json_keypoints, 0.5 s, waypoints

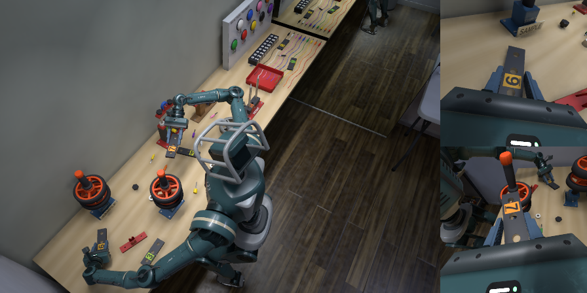R 386 -161 327, -13 84 -53, 99 16 0, 44. L 610 337 18, 42 -73 -53, -86 -50 1, 44. Base. Camera -122 613 1521, 19 -55 -81, -95 -31 -1
{"right": {"points": [401.7, -261.3, 390.6, 354.2, -166.2, 326.5, 417.2, -155.9, 326.8]}, "left": {"points": [559.1, 425.0, 81.5, 582.0, 320.8, 18.0, 637.2, 353.0, 17.2]}, "base": [0.0, 0.0, 0.000]}

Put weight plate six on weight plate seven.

{"right": {"points": [401.7, -261.7, 391.3, 359.1, -165.5, 327.7, 412.2, -156.8, 328.0]}, "left": {"points": [557.1, 422.8, 122.5, 583.1, 320.6, 59.3, 630.1, 347.4, 58.3]}, "base": [-0.1, 0.1, 0.000]}
